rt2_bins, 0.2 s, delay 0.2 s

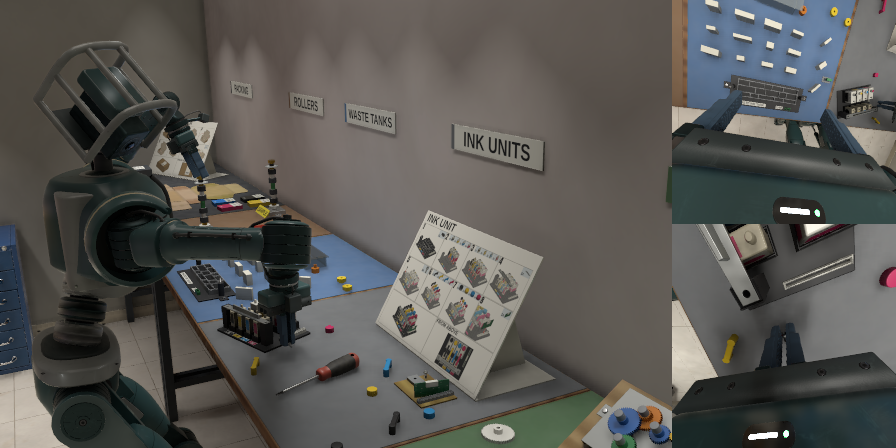R 356 -173 34, 0 -2 -100, 97 22 -1, 8. L 316 387 318, 33 -16 -93, -2 -99 16, 110. Base. Camera -112 -1585 703, 38 89 -27, 92 -40 -4

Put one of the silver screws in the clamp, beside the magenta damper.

0 126 134 143 183 141 128 255 128 128 128 128 128 128 0 128 128 128
